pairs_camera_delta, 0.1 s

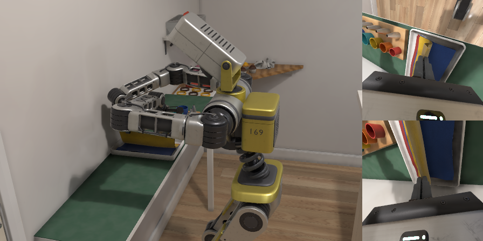R -233 43 1841, 12 66 74, -25 75 -62, 2. L -67 55 1793, 16 66 74, -24 75 -62, 2. Base. Camera 856, -4 -91 -40

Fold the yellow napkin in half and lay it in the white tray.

R: position x=-1 y=+3 z=-1 rotation rx=+0.5 ry=+0.0 rz=-0.1 grip=+2 | L: position x=-1 y=+3 z=-1 grip=+2 | base forward=+0 left=+0 turn_left=+0.0
